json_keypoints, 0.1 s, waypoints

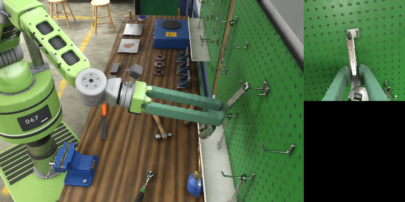R 959 277 625, 69 69 -20, 71 -70 1, 20. Camera 1223 -175 1093, -57 50 -66, 66 75 0
{"arm": {"points": [875.6, 193.4, 648.2, 944.3, 291.0, 624.4, 973.0, 262.5, 624.8]}}

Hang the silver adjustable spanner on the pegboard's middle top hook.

{"arm": {"points": [890.4, 207.0, 616.7, 967.9, 299.1, 615.6, 982.1, 285.0, 615.8]}}
